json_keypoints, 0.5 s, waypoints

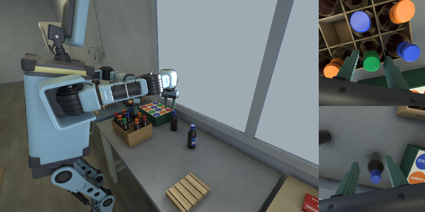R 600 -153 989, -9 -6 -99, -42 91 -1, 47. L 435 67 923, -16 7 -98, 41 91 -1, 47. Base. Camera -25 -883 1444, 54 73 -42, 80 -60 -3
{"right": {"points": [611.0, -146.1, 1107.8, 614.2, -183.3, 988.9, 585.7, -122.3, 988.2]}, "left": {"points": [455.0, 58.4, 1041.0, 449.0, 96.9, 922.8, 421.4, 36.4, 923.2]}, "base": [0.0, 0.0, 0.000]}

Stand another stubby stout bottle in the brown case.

{"right": {"points": [611.0, -146.2, 1108.2, 614.2, -183.4, 989.3, 585.7, -122.4, 988.5]}, "left": {"points": [453.8, 59.5, 1094.0, 454.9, 97.3, 975.4, 420.2, 40.6, 975.6]}, "base": [-0.2, 0.0, 0.000]}
